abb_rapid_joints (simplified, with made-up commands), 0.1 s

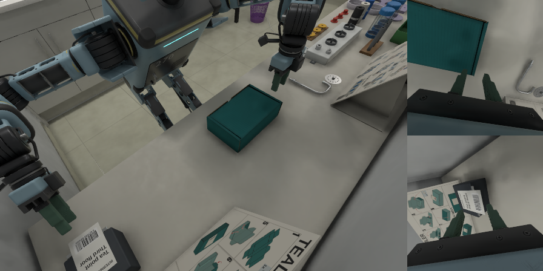R joints 146 109 -99 111 -99 58 -81, 462 -606 126, 70 -7 -71, -71 6 -70, 51. L joints 144 25 -98 88 -73 91 62, 556 107 142, -1 1 -100, 0 100 1, 36. Torso joints 266. Base. Camera 773 -435 595, -45 38 -81, 70 71 -5
T_ROB_R: MoveAbsJ [146.2,108.9,-98.9,111.4,-99.1,58.0,-81.0], v10, fine, tool0;
T_ROB_R: g_MoveTo 50.9;
T_ROB_L: MoveAbsJ [144.3,24.5,-98.1,87.6,-73.0,91.0,61.7], v10, fine, tool0;
T_ROB_L: g_MoveTo 36.2;
Set_torso [265.8];
Set_base [0.0,0.0,0.0];

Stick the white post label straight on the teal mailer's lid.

T_ROB_R: MoveAbsJ [144.7,107.2,-101.2,110.1,-100.4,54.4,-79.8], v100, fine, tool0;
T_ROB_R: g_MoveTo 34.9;
T_ROB_L: MoveAbsJ [144.2,24.5,-98.1,87.5,-73.0,90.9,61.7], v10, fine, tool0;
Set_base [0.1,0.0,0.0];
